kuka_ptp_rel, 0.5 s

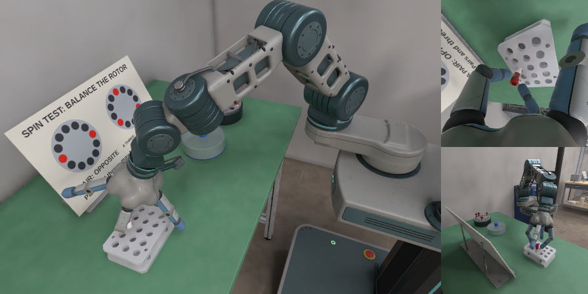R joints -1 -59 38 80 20 40 -67, 584 423 89, 40 16 -90, -36 93 0, 28, tips 0 -23 157, 124 0 138, 0 23 157, -124 0 138. Torso joints 587. Camera 218 687 610, 33 -68 -65, -91 -40 -4

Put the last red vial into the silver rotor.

PTP_REL {A1 -0.01, A2 0.02, A3 0.34, A4 0.07, A5 -0.13, A6 -0.38, A7 0.17}
GRIP(14.3)
SET_thumb({thumb_x 0.0, thumb_y 7.4, thumb_z 0.0})
SET_middle({middle_x 0.0, middle_y -7.0, middle_z 0.0})
